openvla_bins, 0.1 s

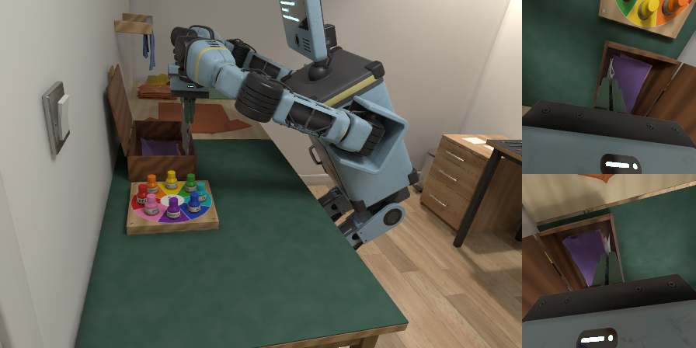R -282 -275 1295, -11 89 45, 96 -3 28, 2. L -224 -172 1105, -11 89 44, -96 2 -28, 2. Base. Camera 551, 11 -89 -44

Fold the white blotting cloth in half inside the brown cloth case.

127 131 129 128 128 128 7 128 132 130 128 128 128 8 128 128 128
